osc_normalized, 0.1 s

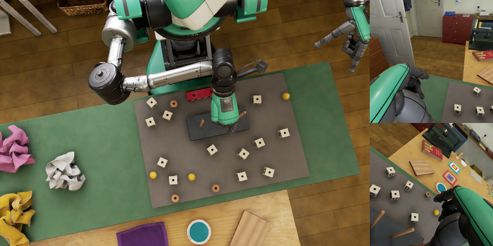R 495 35 1060, 0 0 -100, 100 0 0, 72, tips 15 -12 123, 15 106 124, 6 44 75, -10 40 66, -21 39 60. L 399 359 1163, 41 -41 -81, -81 -58 -12, 72, tips 15 12 123, 15 -106 124, 6 -44 75, -10 -40 66, -21 -39 60. Base. Camera 602 -119 1865, -13 3 -99, 19 98 0

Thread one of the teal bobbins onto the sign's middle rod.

[-0.025, -0.031, 0.012, 0.000, 0.000, -0.014, -0.39, 0.001, 0.036, 0.006, -0.001, -0.032, 0.004, 0.000, 0.000, 0.000, 0.000, 0.000, 0.000, 0.000, 0.000, 0.000, 0.000, 0.000, 0.000, 0.000, 0.000, 0.000, -0.49, 0.000, 0.000, 0.000, 0.000, 0.000, 0.000, 0.000, 0.000, 0.000, 0.000, 0.000, 0.000, 0.000, 0.000, 0.000, 0.000, 0.000, 0.000]
